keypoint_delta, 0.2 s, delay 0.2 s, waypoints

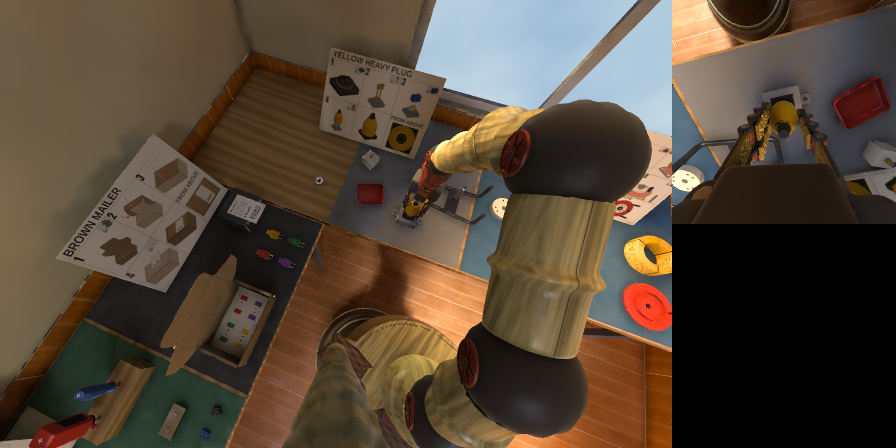R 266 847 385, 0 100 -1, -85 0 53, 42. Base. Camera 1720, 0 93 36, 100 0 0

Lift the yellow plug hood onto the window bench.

R500490530479500490521500510 B501500500
